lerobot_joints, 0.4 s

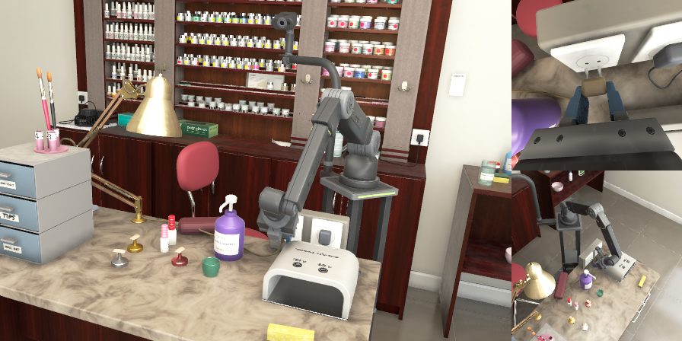R joints -33 57 82 -8 82 -8, 376 156 84, -47 -48 -74, -71 71 0, 31. Camera 954 1119 572, -43 -86 -27, -90 44 6
{"j1.pos": -33.0, "j2.pos": 57.4, "j3.pos": 81.8, "j4.pos": -8.3, "j5.pos": 82.4, "j6.pos": -7.7, "grip.pos": 33}

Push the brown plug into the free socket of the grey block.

{"j1.pos": -32.9, "j2.pos": 57.1, "j3.pos": 83.9, "j4.pos": -8.2, "j5.pos": 80.7, "j6.pos": -7.6, "grip.pos": 0}
